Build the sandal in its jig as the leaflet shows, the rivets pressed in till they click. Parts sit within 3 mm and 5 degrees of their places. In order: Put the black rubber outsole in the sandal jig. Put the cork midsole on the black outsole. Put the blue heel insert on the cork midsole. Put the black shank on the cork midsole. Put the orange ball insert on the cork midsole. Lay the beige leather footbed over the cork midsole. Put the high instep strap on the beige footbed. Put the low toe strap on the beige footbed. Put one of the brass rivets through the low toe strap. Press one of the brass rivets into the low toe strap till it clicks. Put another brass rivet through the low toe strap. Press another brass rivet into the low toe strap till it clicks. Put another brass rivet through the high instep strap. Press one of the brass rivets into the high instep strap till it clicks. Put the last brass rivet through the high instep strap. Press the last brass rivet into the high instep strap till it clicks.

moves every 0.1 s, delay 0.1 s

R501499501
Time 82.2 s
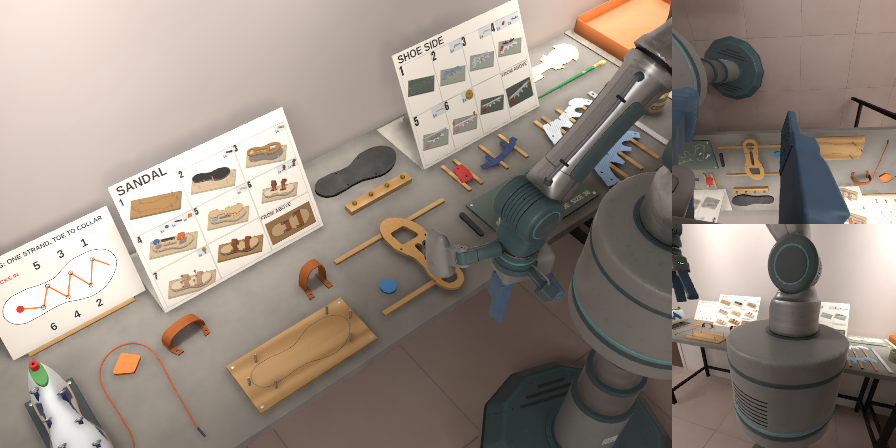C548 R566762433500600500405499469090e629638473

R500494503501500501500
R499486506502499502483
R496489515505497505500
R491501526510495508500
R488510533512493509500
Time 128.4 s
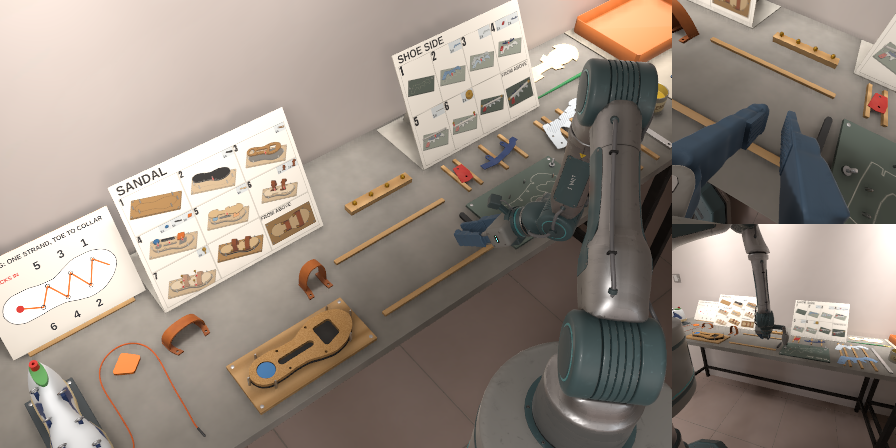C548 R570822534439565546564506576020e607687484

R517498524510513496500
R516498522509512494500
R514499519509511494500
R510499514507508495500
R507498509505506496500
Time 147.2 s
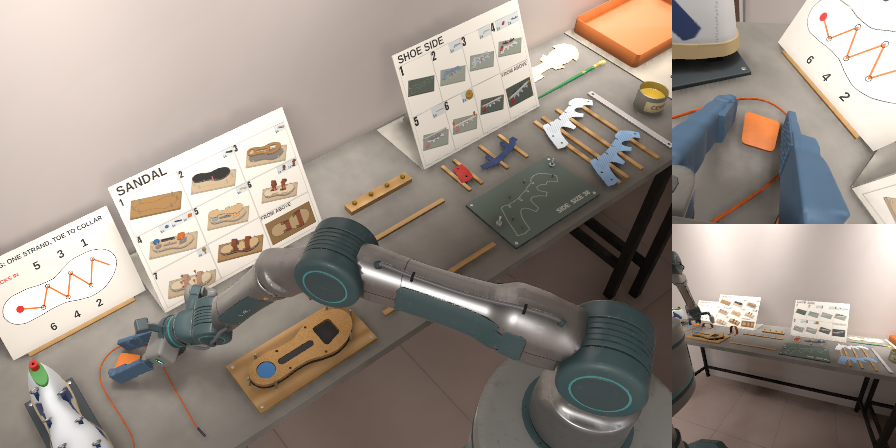C548 R388832461420558514514495599056e500723429

R501500497
hold
hold
R501498499501500500460
R502498499501500500460
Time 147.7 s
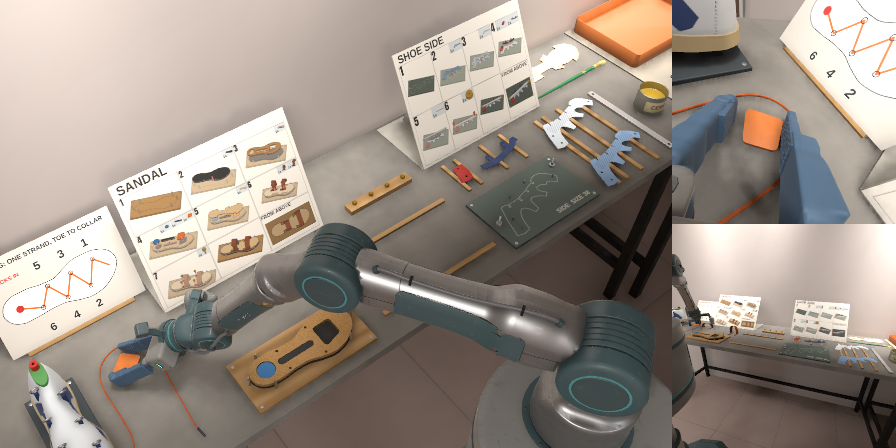C548 R388834461419557514514495599056e500725429

R502498499500500501460
hold
R501499499500500500490
R501499499500500500490
R501498499500500500490
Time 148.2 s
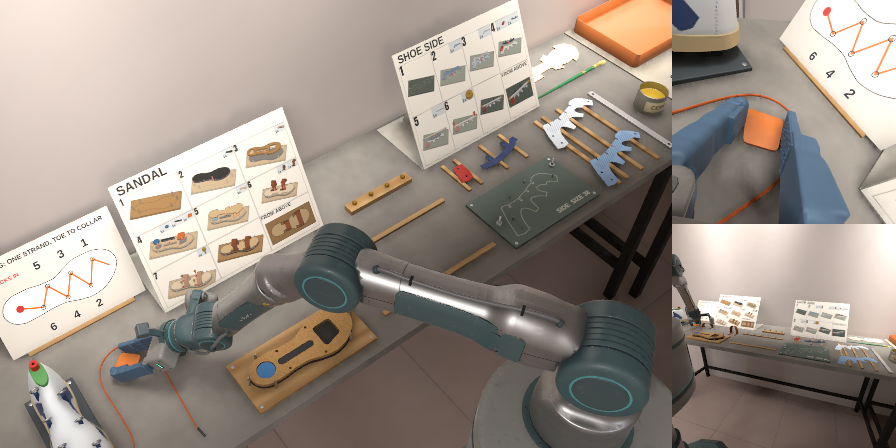C548 R388833461419557515514494599044e500725429

hold
hold
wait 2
R502487499
R505475499500499500500
R519469499500496500500
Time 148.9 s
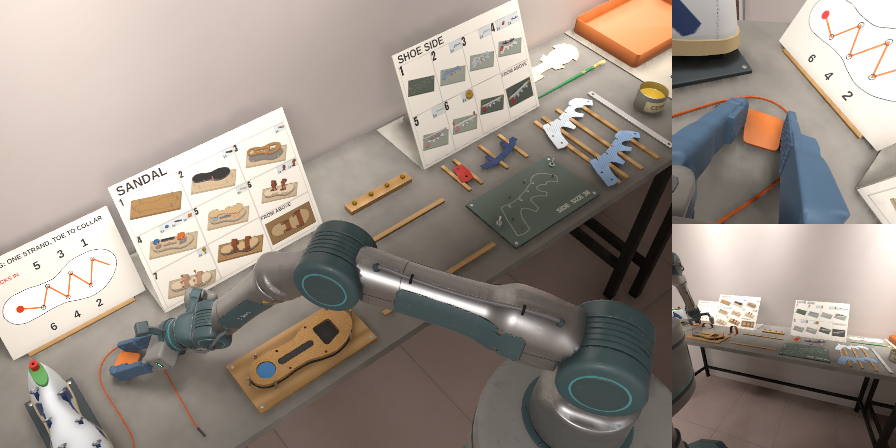C548 R388830460419557515514494599044e500723428

R535473498500493499500
R547482498499490498500
R552492497499488498500
R555497498500488498500
R555497498500488498500
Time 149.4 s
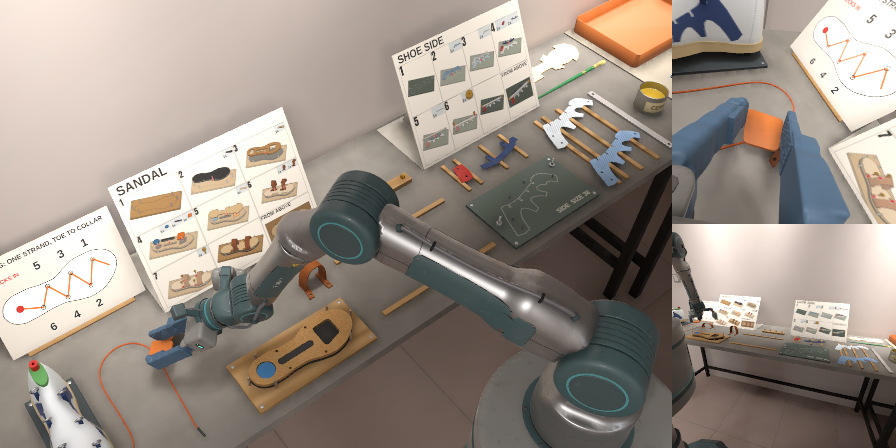C548 R409821460419559503499494600044e506703435

R555496498500487498500
R555496499499487498500
R555497502499487498500
R555497504500487498500
R554496507500487498500
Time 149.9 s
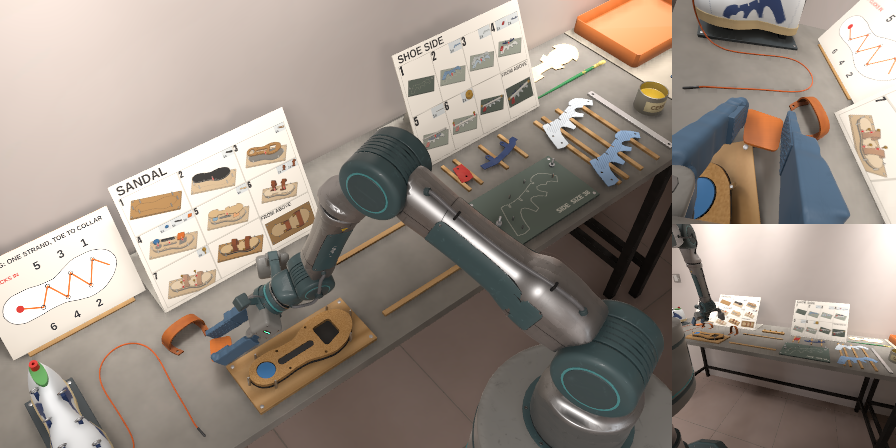C548 R438820460423562485476494597044e517693447

R554496509500486498500
R553496512500486498500
R553497514501486498500
R553497516501486498500
R552497516501486498500
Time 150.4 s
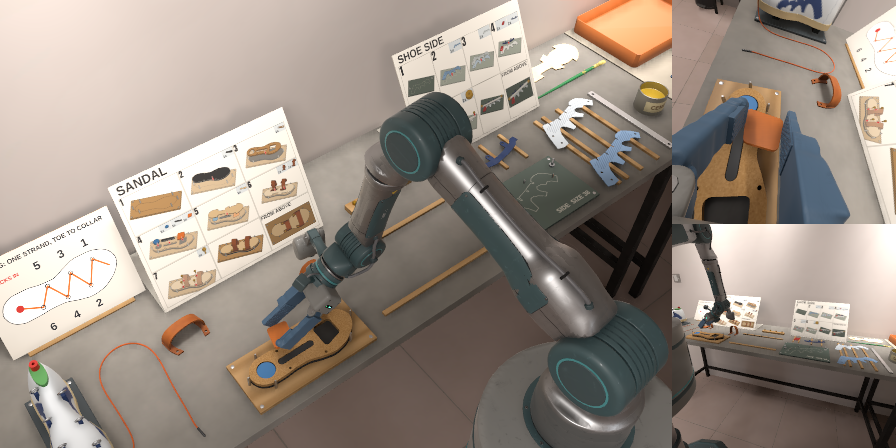C548 R466818466431564468453493588044e532688461

R547503515501487498500
R540510513501489498500
R526516508500493498500
R512516504500496499500
R504511500
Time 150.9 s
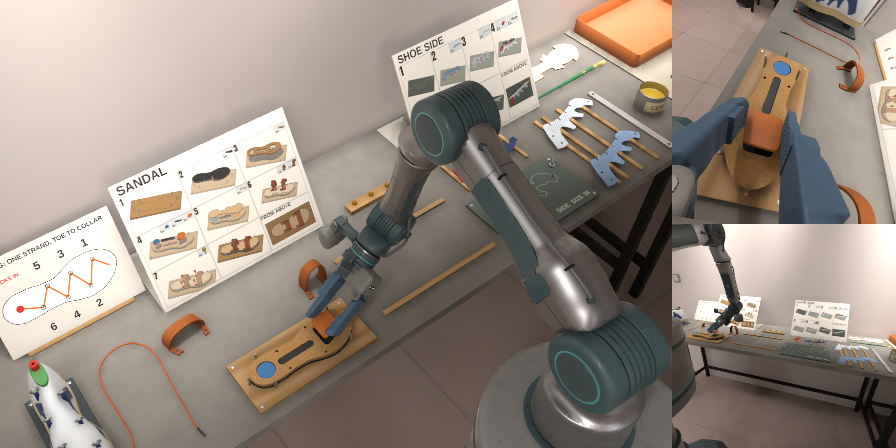C548 R486823473440567456437494578044e544690471

hold
hold
hold
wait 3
R502502501
R503505502
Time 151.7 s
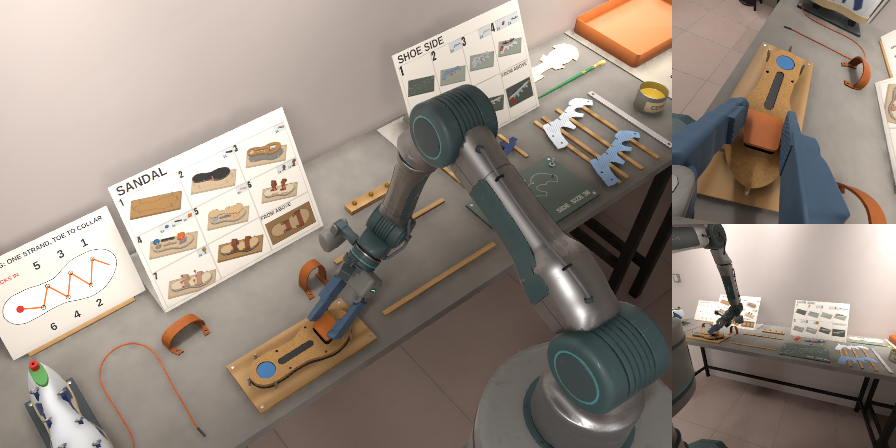C548 R486825473440567456437494577044e544693472

R502506502
R501505500
R500502498
R499499497500501500500
hold
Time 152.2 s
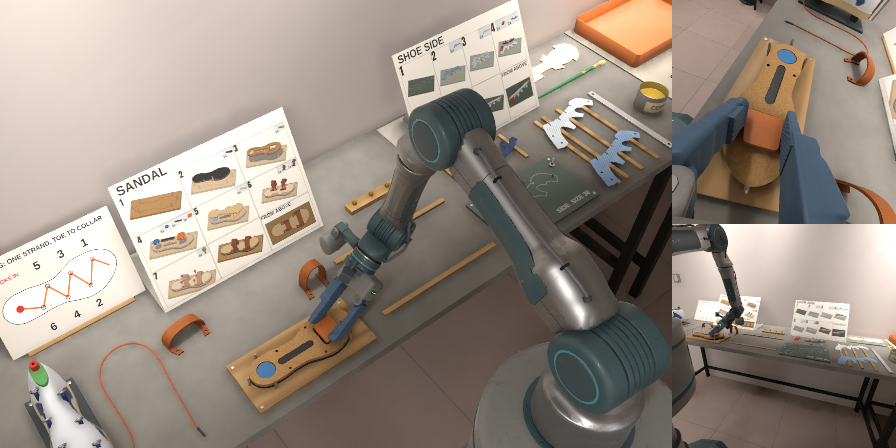C548 R486828474440567456437494577044e544696473

hold
R501499499
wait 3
R501498500500500500510
R501498500500500500507
hold
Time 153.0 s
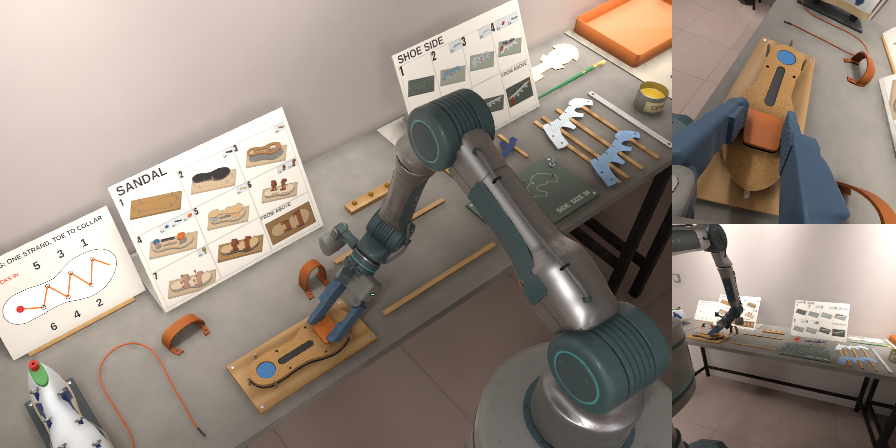C548 R486828473440567456437494578044e543696473

R501499499
hold
hold
R501497500
R501496500
R500492499
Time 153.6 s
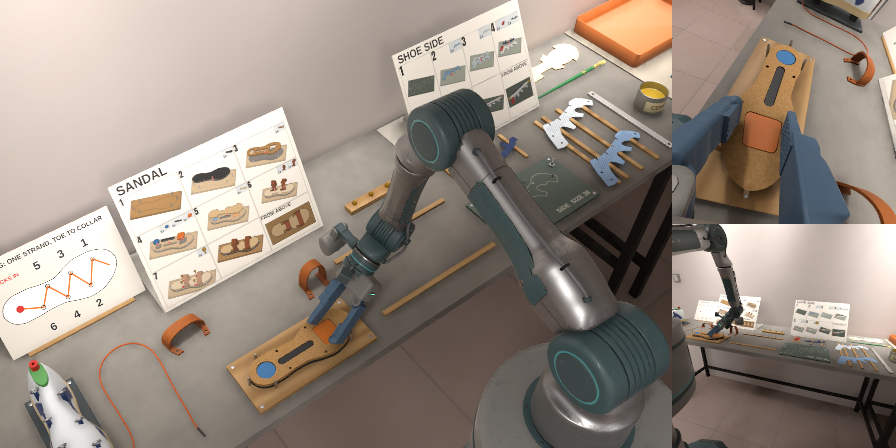C548 R486828473440567456437494578051e543695473

R499488498
R499487498
R499488498
R499491498
R500495499
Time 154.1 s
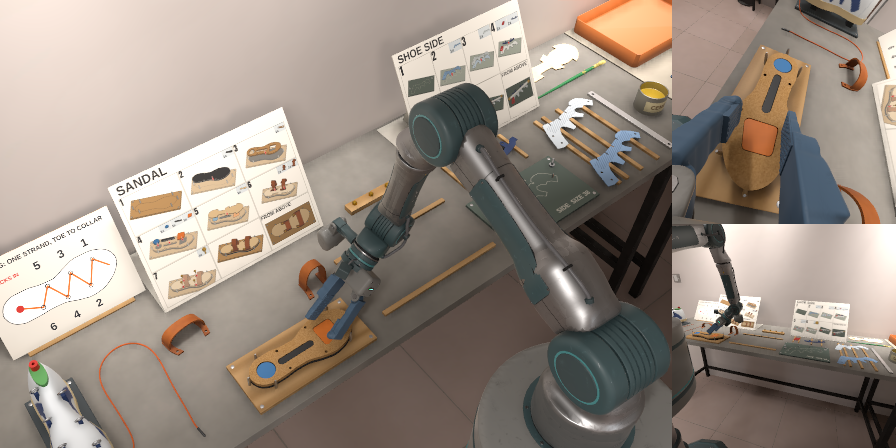C548 R485823473440567456437494578051e544691471

hold
hold
R502486498
R504474495
R512468485
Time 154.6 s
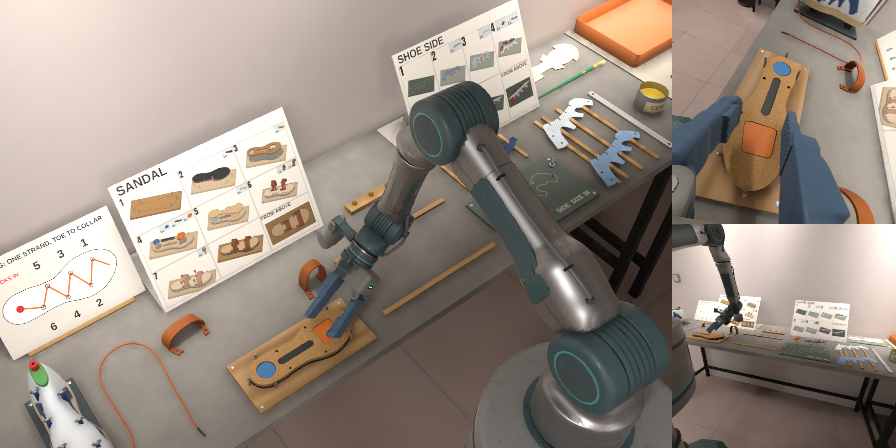C548 R485820473440567456437495578051e544689470

R519471476
R518477477
R513485483
R507493491
hold
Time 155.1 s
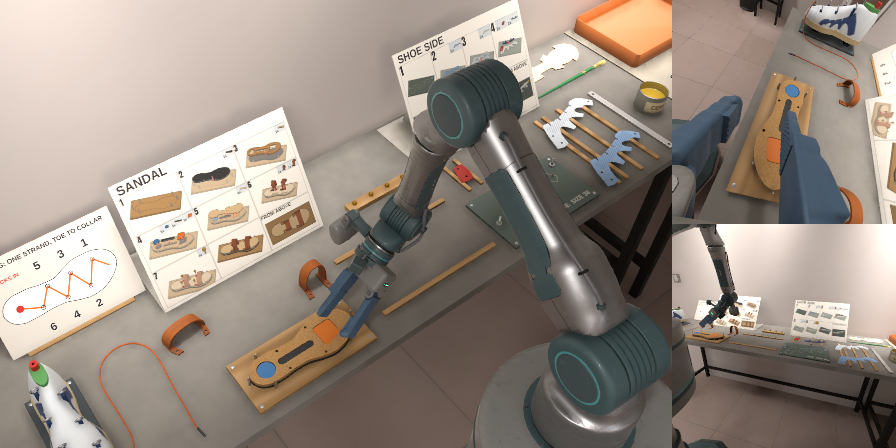C548 R492807463440567457438494578051e549674464

hold
hold
B502497500
B505493500
B508488500
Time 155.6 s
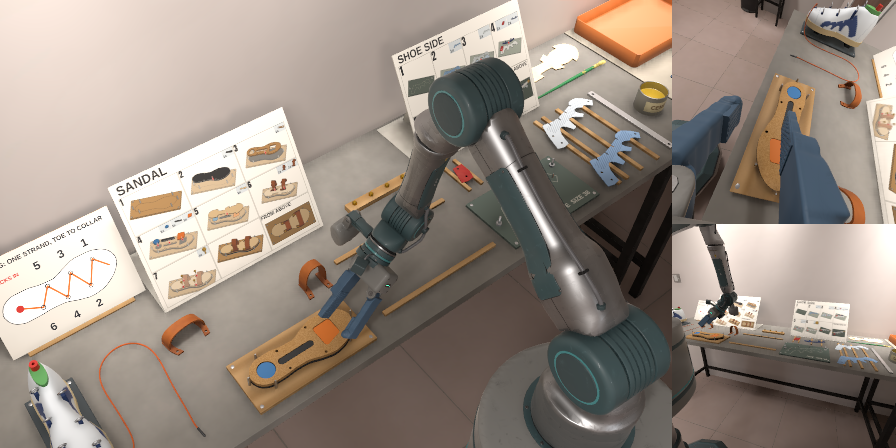C548 R492807463440567456437494578051e549674464

B511482500
B514476500
B518472500
B521467500
B524463500
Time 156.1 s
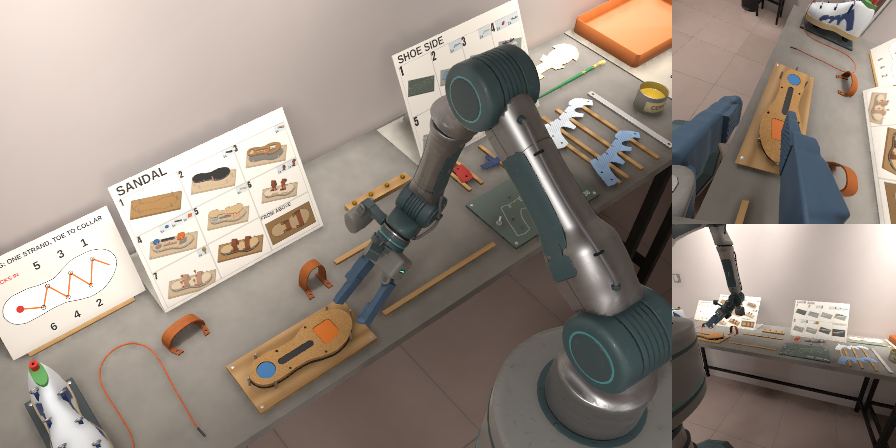C548 R501807473440567456437494578051e557674474

B527459500
B529455500
B531451500
B533447500
B535445500
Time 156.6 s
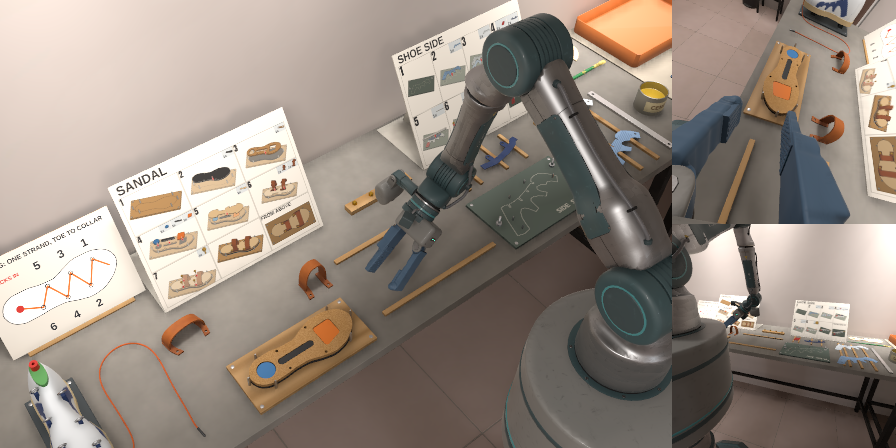C548 R518807494440567456437494578051e575674495

B536443500
B538441500
B539439500
B539438500
B539437500
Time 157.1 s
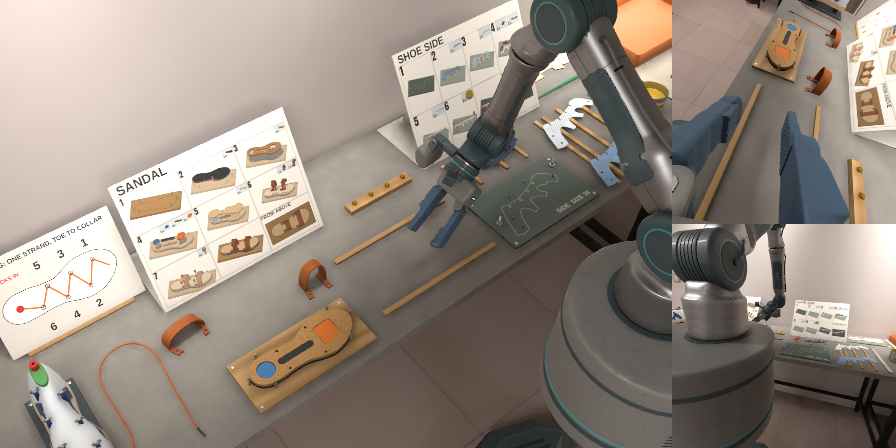C548 R542807522440567456437494578051e598674523

B540438500
B540438500
B539439500
B538440501
B537442501
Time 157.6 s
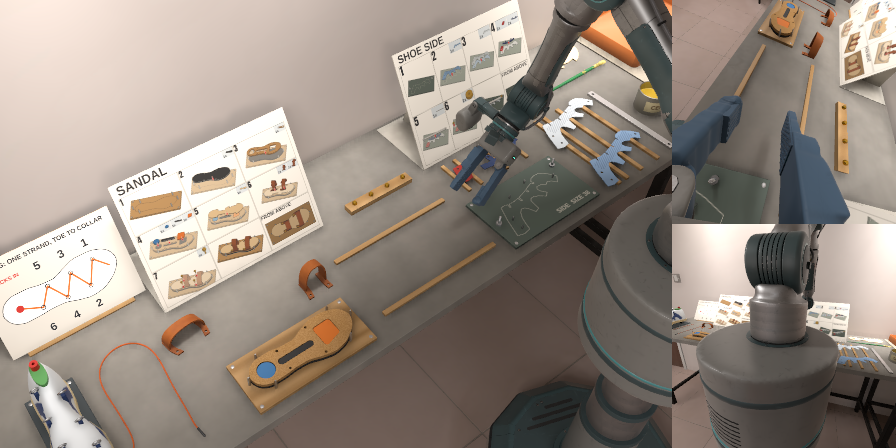C548 R567807553440567456437494578051e624674554

B536444500
B534447500
B532450500
B529453500
B527456500
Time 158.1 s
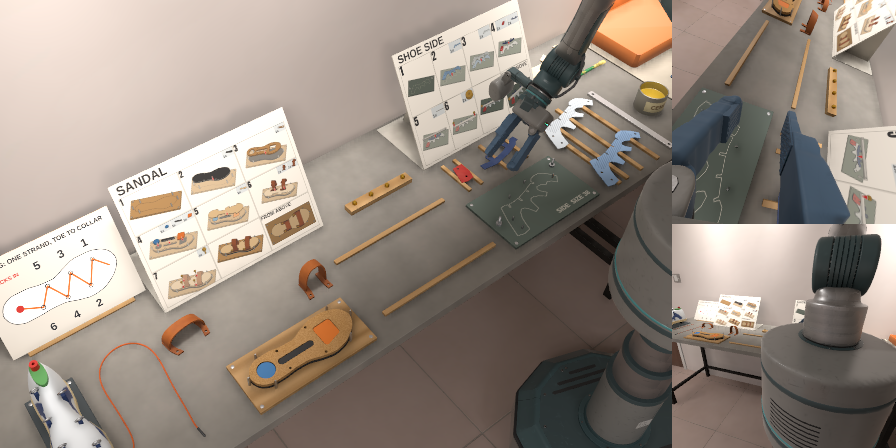C548 R590807580440567456437494578051e646674581

B525461500
B522465500
B519470500
B516475500
B513480500
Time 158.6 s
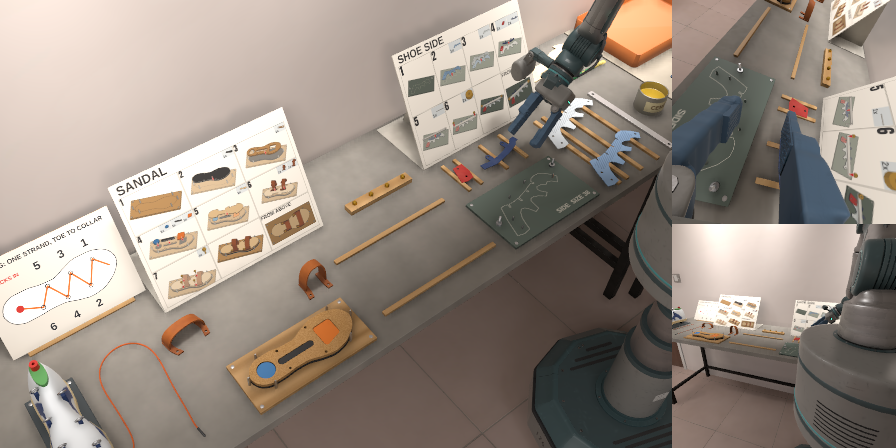C548 R606807598440567456437494578051e662674599

B510485500
B506490500
B503495500
hold
hold
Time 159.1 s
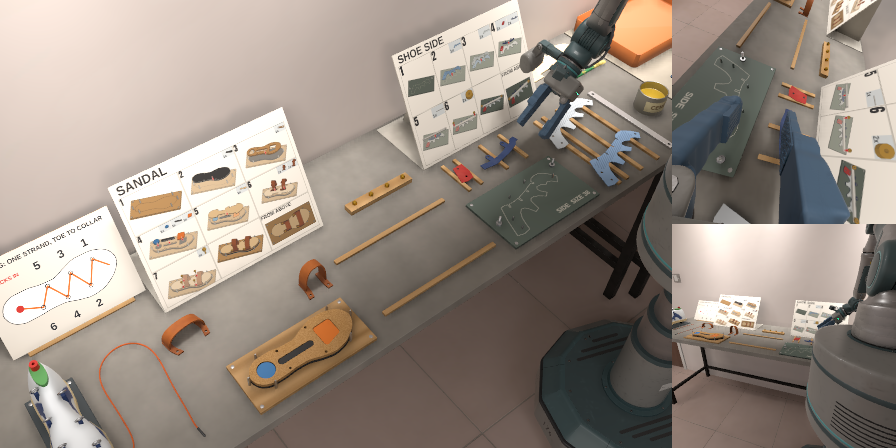C548 R611807605440567456437494578051e668674606

hold
hold
R505500502501496499489
R509500504502491499500
R512501506502487498500
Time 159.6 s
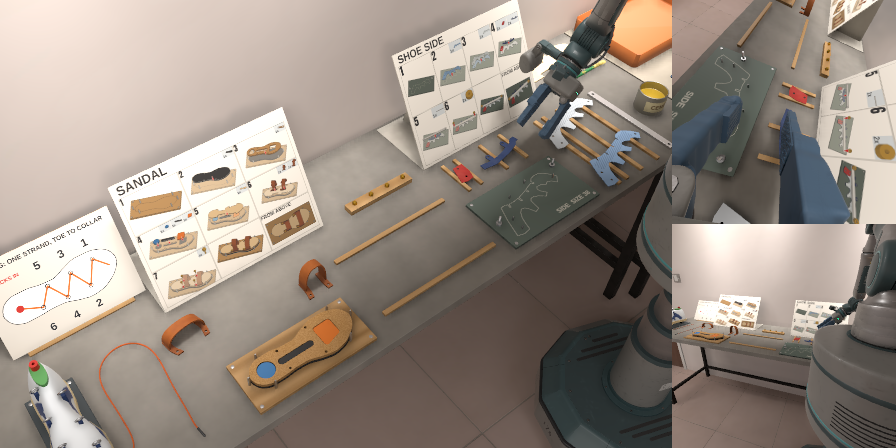C548 R611807605441567455435494576051e668674606

R515502507503484497500
R516503508504482497500
R516503509505482498500
R517503509505482498500
R517502509504482498500
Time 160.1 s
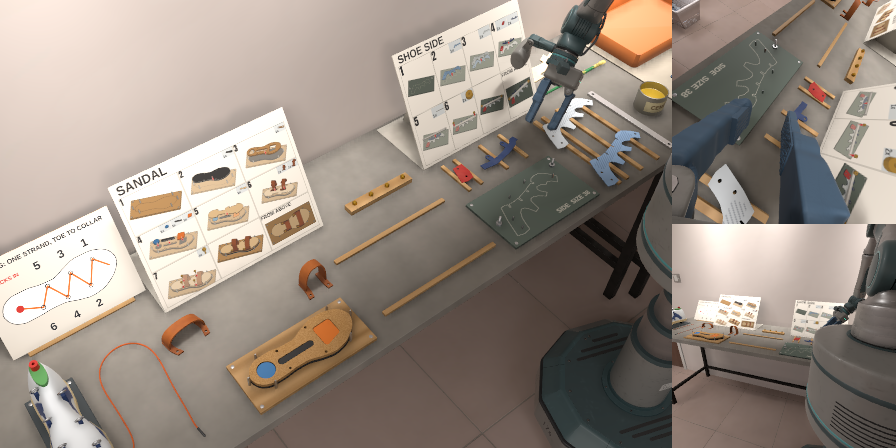C548 R619809610459573445416493553040e668677608

R516502509505482498500
R516502509505482499500
R516502509505482499500
R517503510505483499500
R516503510505483500500
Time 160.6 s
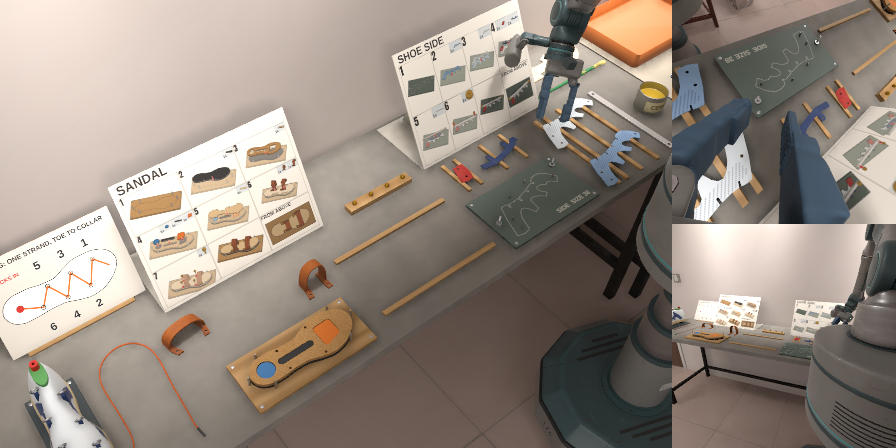C548 R627811615481579441403493521040e667679609

R516502510505482500500
R516502510505482500500
R516502510505482500500
R516502510505482501500
R516502511505482502500
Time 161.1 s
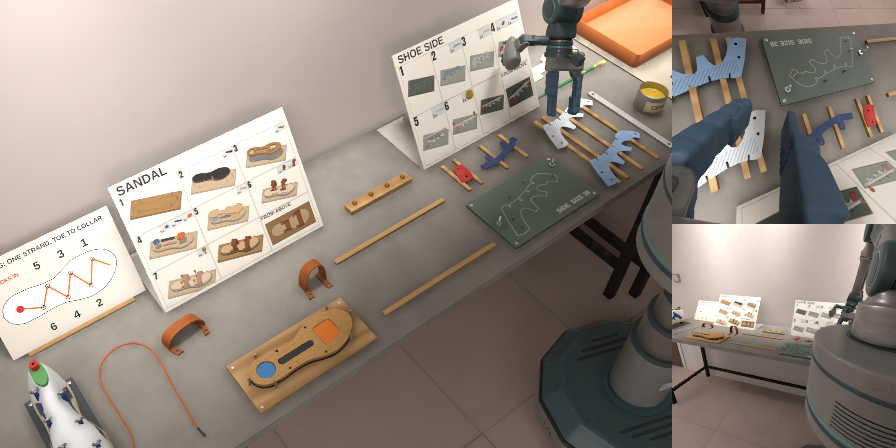C548 R636813621500584446401492488040e666681609

R516503511505482502500
R516503511505483502500
R516502510504483502500
R516501510504482502500
R515502511504482503500
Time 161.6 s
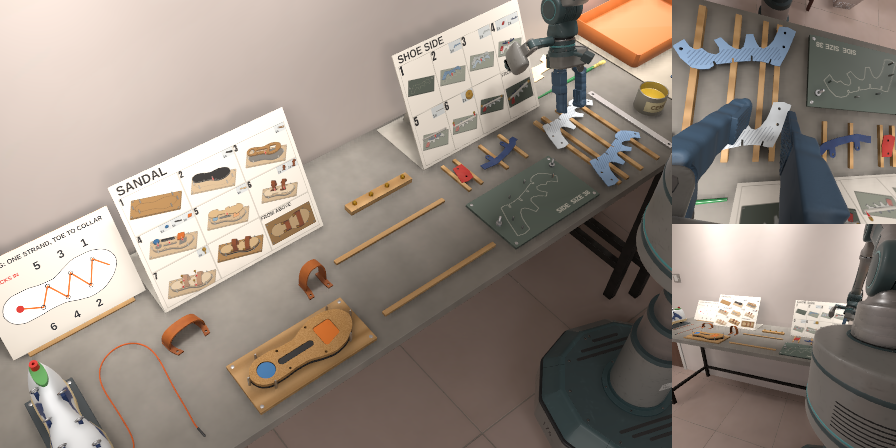C548 R644814627513588455411491455040e665680609

R514502511504482503500
R515502511504483503500
R515502511504483503500
R515502512503482504500
R513502511503483504500
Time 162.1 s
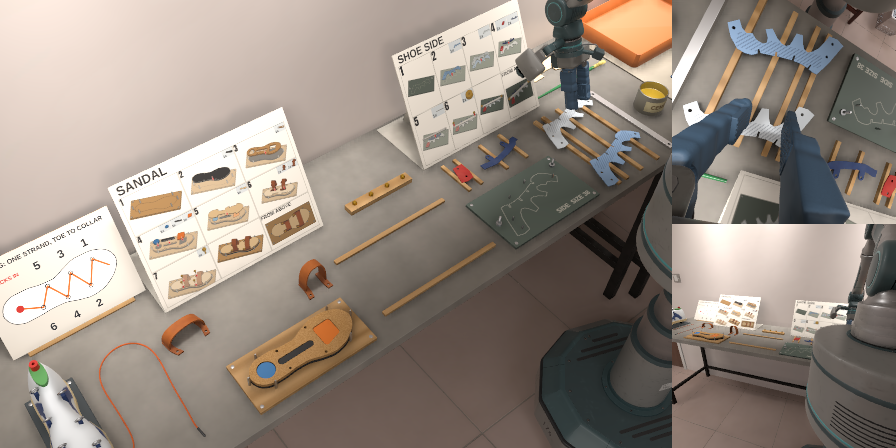C548 R651816633521592468432490428040e667678609

R508501506502490502500
hold
hold
hold
R505500506501493502500
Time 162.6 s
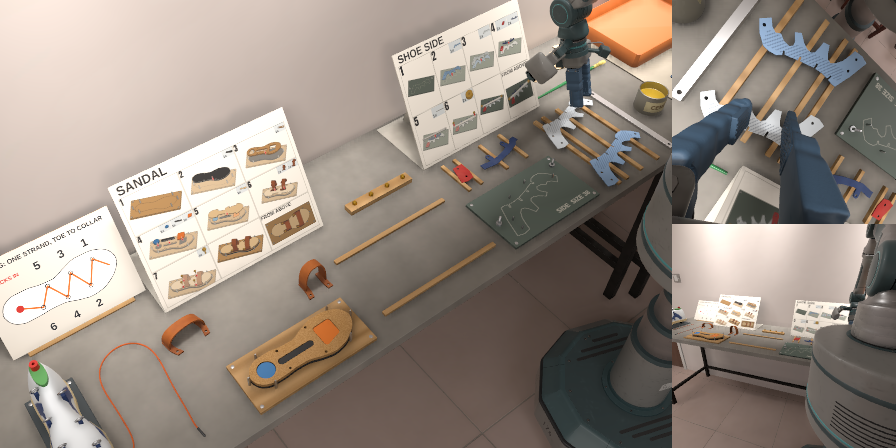C548 R655817636523594474444490418040e668677609

R509501514502485504500
R510502518502482505500
R509502519501482505500
R507502521501483505500
R504502523501483505500
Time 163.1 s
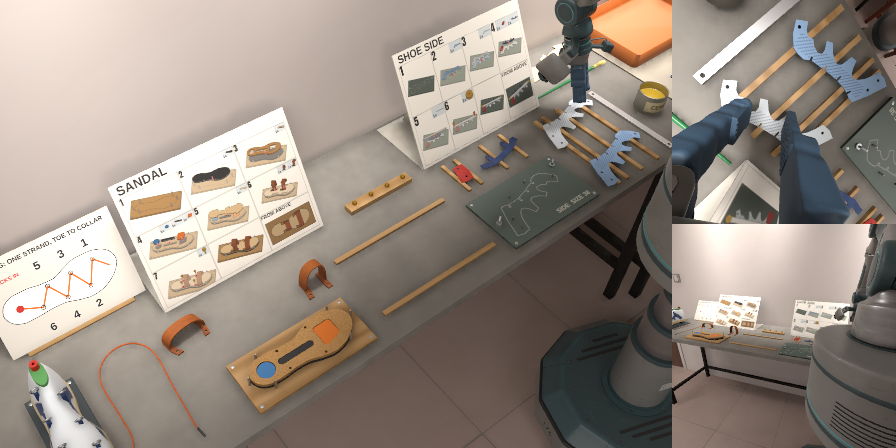C548 R658818644522596481467489406040e670677610

R503502525501482505500
R502503527501482505500
R500502529501483505500
R498502530500483505500
R497502532499483505500
